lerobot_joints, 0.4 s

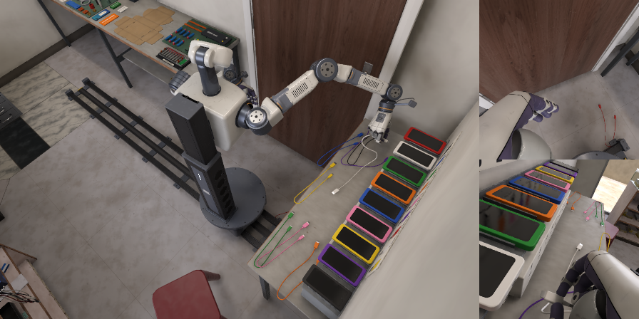R joints 110 19 126 61 7 79 -37, 396 -677 919, -7 -34 -94, -99 14 2, 2, tips 18 34 106, 19 57 108, 7 45 65, -10 42 57, -22 41 52. L joints 14 27 -26 126 51 -96 53, 365 64 784, -50 -44 -74, -86 21 46, 96, tips 15 12 123, 21 -106 124, 4 -106 125, -13 -107 122, -28 -104 102. Torso joints 609. Base. Camera -589 -728 2104, 39 39 -84, 59 -80 -10
{"right_j1.pos": 110.2, "right_j2.pos": 18.7, "right_j3.pos": 125.6, "right_j4.pos": 60.7, "right_j5.pos": 6.8, "right_j6.pos": 79.3, "right_j7.pos": -36.6, "right_grip.pos": 2, "right_thumb_x.pos": 18.2, "right_thumb_y.pos": 33.8, "right_thumb_z.pos": 106.2, "right_index_x.pos": 18.6, "right_index_y.pos": 57.0, "right_index_z.pos": 107.9, "right_middle_x.pos": 6.8, "right_middle_y.pos": 44.6, "right_middle_z.pos": 64.8, "right_ring_x.pos": -10.0, "right_ring_y.pos": 42.1, "right_ring_z.pos": 57.3, "right_little_x.pos": -21.6, "right_little_y.pos": 41.4, "right_little_z.pos": 51.9, "left_j1.pos": 13.8, "left_j2.pos": 26.6, "left_j3.pos": -26.4, "left_j4.pos": 126.2, "left_j5.pos": 51.2, "left_j6.pos": -96.3, "left_j7.pos": 53.3, "left_grip.pos": 100, "left_thumb_x.pos": 15.1, "left_thumb_y.pos": 12.0, "left_thumb_z.pos": 123.1, "left_index_x.pos": 21.1, "left_index_y.pos": -105.7, "left_index_z.pos": 124.2, "left_middle_x.pos": 4.0, "left_middle_y.pos": -106.2, "left_middle_z.pos": 125.3, "left_ring_x.pos": -12.6, "left_ring_y.pos": -106.9, "left_ring_z.pos": 121.5, "left_little_x.pos": -28.2, "left_little_y.pos": -104.4, "left_little_z.pos": 102.2, "t1.pos": 609.3, "forward.pos": 0.0, "left.pos": 0.0, "turn_left.pos": 0.0}

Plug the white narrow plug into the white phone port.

{"right_j1.pos": 108.9, "right_j2.pos": 24.6, "right_j3.pos": 125.4, "right_j4.pos": 52.9, "right_j5.pos": 6.2, "right_j6.pos": 82.1, "right_j7.pos": -41.0, "right_grip.pos": 0, "right_thumb_x.pos": 18.4, "right_thumb_y.pos": 35.5, "right_thumb_z.pos": 105.5, "right_index_x.pos": 19.4, "right_index_y.pos": 52.7, "right_index_z.pos": 105.2, "right_middle_x.pos": 6.8, "right_middle_y.pos": 44.6, "right_middle_z.pos": 65.0, "right_ring_x.pos": -10.1, "right_ring_y.pos": 42.0, "right_ring_z.pos": 57.1, "right_little_x.pos": -21.6, "right_little_y.pos": 41.7, "right_little_z.pos": 51.7, "left_j1.pos": 13.8, "left_j2.pos": 26.7, "left_j3.pos": -26.4, "left_j4.pos": 126.2, "left_j5.pos": 51.3, "left_j6.pos": -96.3, "left_j7.pos": 53.2, "left_grip.pos": 100, "left_thumb_x.pos": 15.0, "left_thumb_y.pos": 12.0, "left_thumb_z.pos": 123.1, "left_index_x.pos": 21.1, "left_index_y.pos": -105.7, "left_index_z.pos": 124.2, "left_middle_x.pos": 4.0, "left_middle_y.pos": -106.2, "left_middle_z.pos": 125.3, "left_ring_x.pos": -12.6, "left_ring_y.pos": -106.9, "left_ring_z.pos": 121.5, "left_little_x.pos": -28.2, "left_little_y.pos": -104.4, "left_little_z.pos": 102.2, "t1.pos": 609.3, "forward.pos": 0.0, "left.pos": -0.1, "turn_left.pos": 0.0}
